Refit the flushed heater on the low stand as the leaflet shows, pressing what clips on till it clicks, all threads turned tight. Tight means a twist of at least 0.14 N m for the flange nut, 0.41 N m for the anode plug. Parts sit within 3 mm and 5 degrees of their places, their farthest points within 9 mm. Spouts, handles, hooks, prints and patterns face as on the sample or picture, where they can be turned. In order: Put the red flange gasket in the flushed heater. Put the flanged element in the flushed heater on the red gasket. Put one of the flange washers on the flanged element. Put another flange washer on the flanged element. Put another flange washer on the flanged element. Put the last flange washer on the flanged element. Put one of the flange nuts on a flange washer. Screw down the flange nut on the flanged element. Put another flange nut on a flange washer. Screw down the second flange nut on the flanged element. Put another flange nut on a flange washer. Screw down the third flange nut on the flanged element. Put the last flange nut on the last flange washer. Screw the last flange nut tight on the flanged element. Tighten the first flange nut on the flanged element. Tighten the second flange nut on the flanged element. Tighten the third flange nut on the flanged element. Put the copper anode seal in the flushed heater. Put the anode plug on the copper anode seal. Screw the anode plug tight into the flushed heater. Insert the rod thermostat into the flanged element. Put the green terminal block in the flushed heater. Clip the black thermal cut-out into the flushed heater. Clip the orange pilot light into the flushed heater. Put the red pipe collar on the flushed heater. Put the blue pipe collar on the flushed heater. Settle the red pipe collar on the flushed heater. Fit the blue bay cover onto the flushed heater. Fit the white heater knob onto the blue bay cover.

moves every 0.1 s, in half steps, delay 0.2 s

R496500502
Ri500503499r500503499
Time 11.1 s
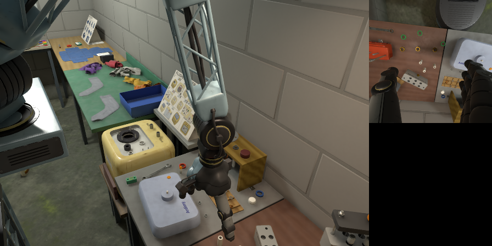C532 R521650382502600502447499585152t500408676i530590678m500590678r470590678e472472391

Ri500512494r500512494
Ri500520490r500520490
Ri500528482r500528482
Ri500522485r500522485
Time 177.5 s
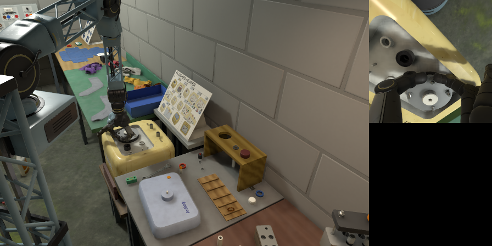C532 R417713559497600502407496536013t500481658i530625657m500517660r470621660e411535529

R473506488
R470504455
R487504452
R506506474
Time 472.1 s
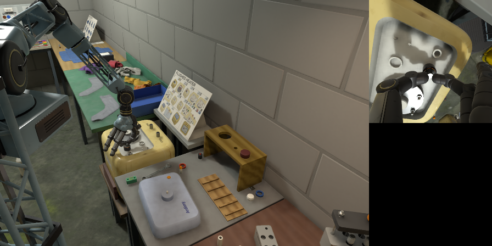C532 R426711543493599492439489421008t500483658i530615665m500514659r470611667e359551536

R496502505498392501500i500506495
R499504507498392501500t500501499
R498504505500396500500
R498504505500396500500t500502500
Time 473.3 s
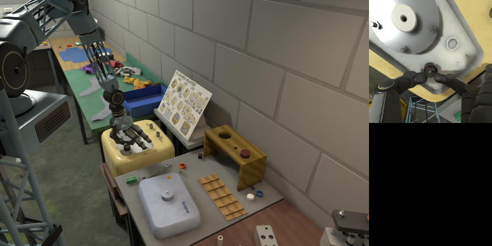C532 R426711543511599497595489471014t500481658i530625657m500518661r470625657e383534534

R496504502500502500500
Rt500501500m500498499
Rt500504500m500494499
R496506502500500500500m500495500
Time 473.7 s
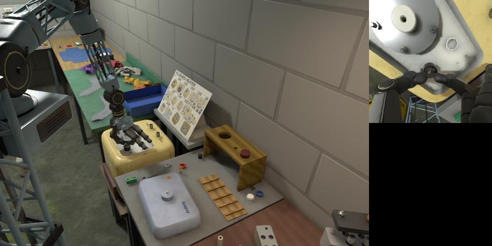C532 R426711543511599497595489470014t500481658i530625657m500518660r470625657e384533534

Rt500504500m500495500
Rt500504500m500501500
Rm500500499
Rt500501500m500501499
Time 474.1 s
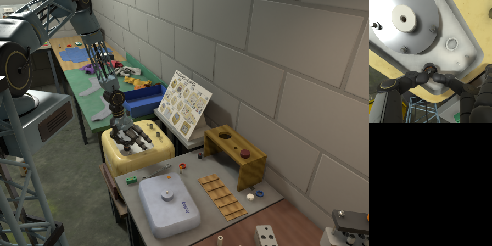C532 R426711543511599498595489470006t500485658i530625657m500514661r470625657e384533534

Rt500506496i500497503m500485492r500497503
Rt500514490i500493506m500472482r500493506
Rt500521484i500493506m500464472r500493506
Ri500492506r500492506
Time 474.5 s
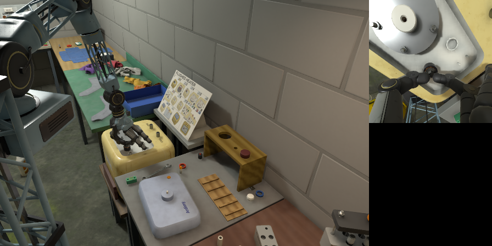C532 R426711543511599498595489470006t500486658i530624658m500515660r470624658e384533534

Rt500522483i500492506m500463471r500492506
R496508502i500492506r500492506
R496516502i500492505r500492505
R496522502498504501500i500492505r500492505
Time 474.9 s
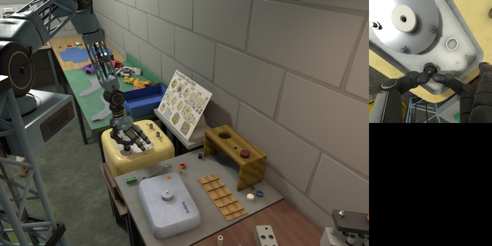C532 R426711543511599498595489470005t500486658i530614665m500514661r470614666e384532534

R497526504498520501500i500492505r500492505
R497530504498538501500i500492505r500492505
R497530504498550501500t500522484i500492505r500492504
R496528502498552501500
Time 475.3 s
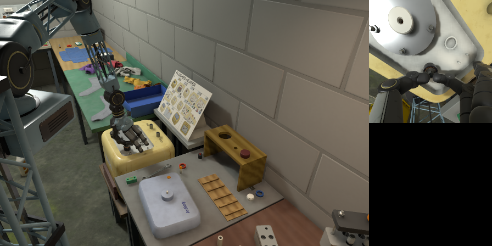C532 R426711543510599498592490461005t500486658i530605671m500515660r470605672e384533534

R498528501498550501500
R498528501496550502500i500499500r500496501
R498528501496552502500
R498528501498552501500
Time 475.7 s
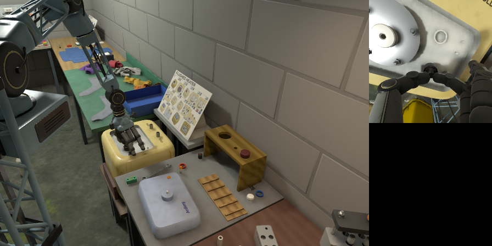C532 R426711543509599495572490432006t500486657i530598675m500515660r470597675e378536535

R497528499498552501500i500498501
R497528499498552501500
R499528498498554501500
R499528498498550501500
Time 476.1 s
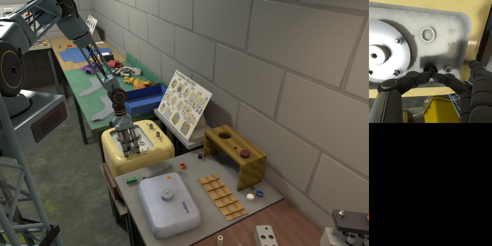C532 R426711543506599492545490411006t500486657i530597675m500515661r470594676e372541536

R499528498498534501500
hold
hold
R501514497497506504500t500517489m500469479
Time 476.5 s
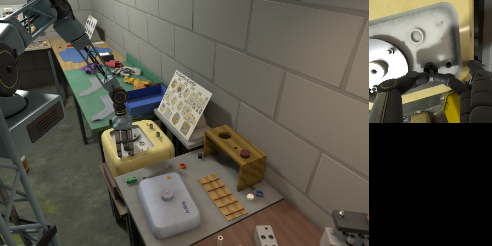C532 R425712544504599490519490402007t500486657i530596676m500516662r470594676e370544536

R501504497497512504500t500506497m500488494
R501502497499526503500t500500499m500501500
R502502499499540503500t500500499
R502504499501558502500t500500499m500503500
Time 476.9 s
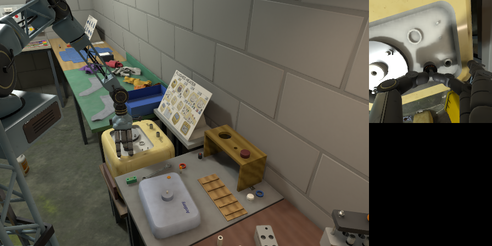C532 R425711543503599490514489402006t500484658i530596676m500514662r470594676e371545536

R501506502500570500500t500500499m500503500
R500504500500566500500t500499499i500504498m500504500r500504498
R498504501500552500500
R499504503500530500500t500500498
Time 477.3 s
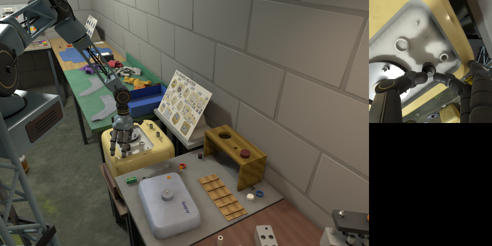C532 R425711543497599490474489404012t500482658i530596676m500516662r470594676e370546536

hold
hold
Rt500501499
hold
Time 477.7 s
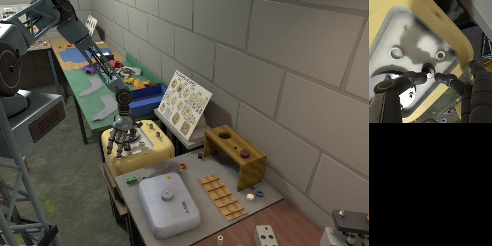C532 R426712543495599491457489411015t500481657i530599674m500519662r470598674e371546536

hold
R494502506
Rt500501500
R496502505
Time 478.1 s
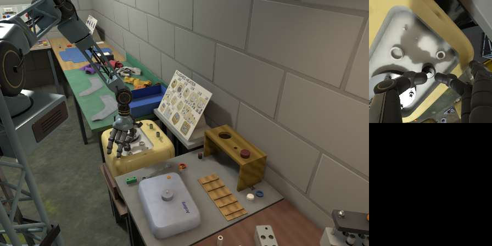C532 R426711543495599491457490410015t500481657i530599674m500519662r470598674e370545536

R497502504t500500501i500508495m500499499r500509496
hold
Ri500507496
hold
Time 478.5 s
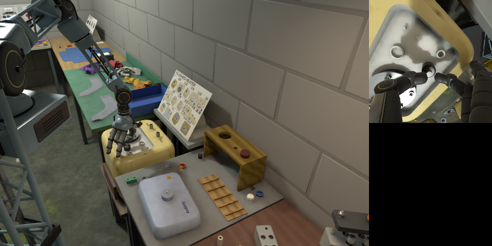C532 R425711543495599491457490410014t500481657i530603672m500519661r470602672e369544536

hold
Rt500503501i500517487m500495499r500518486
Rt500500501m500494499
Rt500499500m500494499
Rm500495500
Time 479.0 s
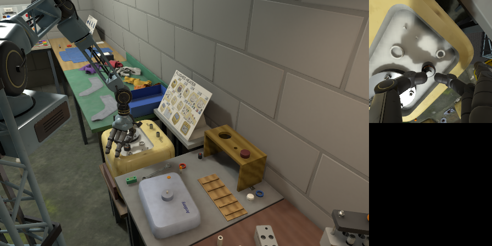C532 R425711543495599491457490410013t500481658i530610668m500518661r470609668e368544536

Rm500495500
Rm500495500r500501500
Rt500503499i500500501m500496498
Rt500511495i500496504m500486491r500498502
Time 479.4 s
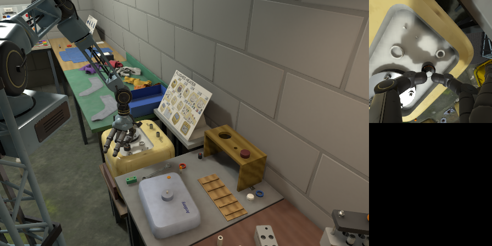C532 R425711543495599491457490410007t500481658i530624657m500511660r470624657e368544536

Rt500519489i500493506m500475480r500493506
Rt500524484i500493506m500466470r500493506
Ri500492506r500492506
Rt500525483i500492506m500464469r500492506
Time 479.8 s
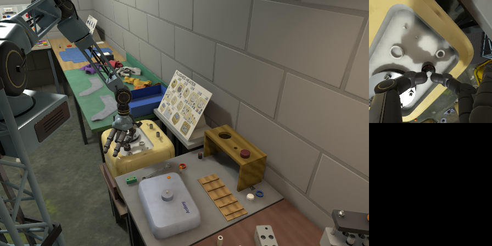C532 R425711543495599491457490410005t500481658i530621660m500510661r470622659e368544536

R500512504i500492506r500492506
R499520503i500492505r500492505
R499524503498508501500t500524484i500492505r500492505
R499528503498522501500i500492505m500464470r500492505
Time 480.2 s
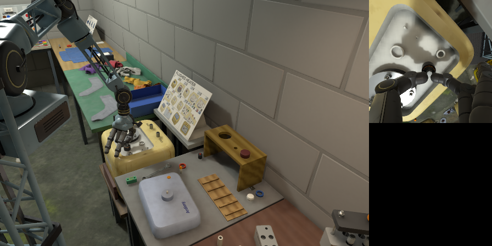C532 R425711543496599491457490410005t500483658i530612667m500511661r470613666e368544536

R499530503498534501500i500492505r500492505
R499530503498538501500r500492505
R499528503497532504500
R500528500497518504500
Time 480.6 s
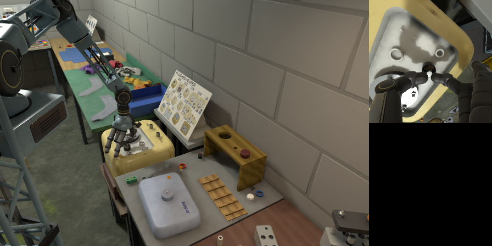C532 R425711543495600492447491416006t500482658i530603673m500511661r470604672e370545536

hold
hold
R500528500499516503500
R500528500499526503500
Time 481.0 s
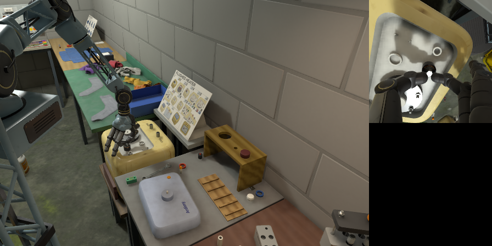C532 R425711544494600493437491423006t500482658i530599675m500511662r470598675e372547536

R499528498497522504500e529478498
R501528497e526474497
hold
hold
